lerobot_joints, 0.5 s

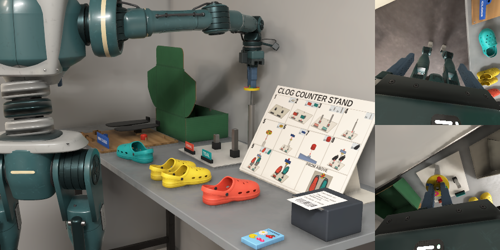R joints 98 72 -106 48 -82 85 -130, 428 -660 1047, 0 0 -100, -96 -26 0, 16. L joints 107 24 -101 132 -81 77 -75, 272 50 1078, 0 0 -100, 0 -100 0, 110. Torso joints 493. Base. Camera -1431 -455 1294, 98 1 -21, 1 -100 -1
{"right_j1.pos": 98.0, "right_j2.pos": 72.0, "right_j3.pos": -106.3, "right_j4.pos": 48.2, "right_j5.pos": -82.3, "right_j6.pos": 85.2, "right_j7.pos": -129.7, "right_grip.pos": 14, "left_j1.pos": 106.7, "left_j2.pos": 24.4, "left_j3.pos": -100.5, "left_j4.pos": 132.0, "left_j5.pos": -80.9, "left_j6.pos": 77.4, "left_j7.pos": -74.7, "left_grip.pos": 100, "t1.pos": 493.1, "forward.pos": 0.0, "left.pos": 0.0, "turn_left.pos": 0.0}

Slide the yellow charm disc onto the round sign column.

{"right_j1.pos": 96.7, "right_j2.pos": 71.5, "right_j3.pos": -106.3, "right_j4.pos": 47.5, "right_j5.pos": -81.6, "right_j6.pos": 84.2, "right_j7.pos": -128.0, "right_grip.pos": 0, "left_j1.pos": 106.7, "left_j2.pos": 24.4, "left_j3.pos": -100.6, "left_j4.pos": 132.0, "left_j5.pos": -80.9, "left_j6.pos": 77.4, "left_j7.pos": -74.7, "left_grip.pos": 100, "t1.pos": 493.1, "forward.pos": 0.1, "left.pos": 0.3, "turn_left.pos": 0.0}
